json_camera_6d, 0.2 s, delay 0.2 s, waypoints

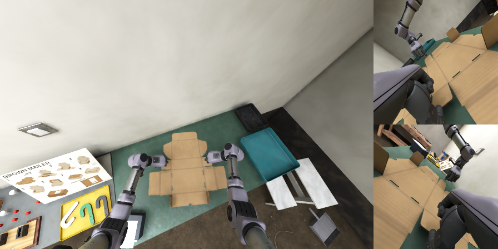R 160 264 891, -15 40 91, -99 0 -17, 10, tips 16 17 108, 22 42 64, 5 44 74, -11 40 66, -27 38 59. L -161 284 881, 14 38 91, -99 12 11, 11, tips 15 -17 108, 22 -42 63, 5 -43 74, -11 -40 66, -27 -38 59. Base. Head 8 62. Camera 952, 0 -47 -88
{"right": {"position": [0.160, 0.264, 0.891], "rotation": [0.068, 0.918, -0.390, -0.986, 0.002, -0.169], "gripper": 0.010, "thumb": [0.016, 0.017, 0.108], "index": [0.022, 0.042, 0.064], "middle": [0.005, 0.044, 0.074], "ring": [-0.011, 0.040, 0.066], "little": [-0.027, 0.038, 0.059]}, "left": {"position": [-0.161, 0.284, 0.881], "rotation": [0.065, 0.918, -0.391, -0.988, 0.115, 0.107], "gripper": 0.011, "thumb": [0.015, -0.017, 0.108], "index": [0.022, -0.042, 0.063], "middle": [0.005, -0.043, 0.074], "ring": [-0.011, -0.040, 0.066], "little": [-0.027, -0.038, 0.059]}, "base": [0.000, 0.000, 0.000], "head": [0.140, 1.082]}

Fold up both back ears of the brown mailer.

{"right": {"position": [0.167, 0.283, 0.927], "rotation": [0.066, 0.918, -0.391, -0.995, 0.031, -0.094], "gripper": 0.011, "thumb": [0.016, 0.017, 0.108], "index": [0.022, 0.042, 0.064], "middle": [0.005, 0.043, 0.074], "ring": [-0.011, 0.039, 0.066], "little": [-0.027, 0.038, 0.060]}, "left": {"position": [-0.166, 0.304, 0.917], "rotation": [0.068, 0.918, -0.391, -0.994, 0.094, 0.047], "gripper": 0.009, "thumb": [0.015, -0.018, 0.109], "index": [0.021, -0.042, 0.063], "middle": [0.005, -0.043, 0.074], "ring": [-0.011, -0.041, 0.066], "little": [-0.027, -0.037, 0.060]}, "base": [0.000, 0.001, 0.000], "head": [0.156, 1.084]}
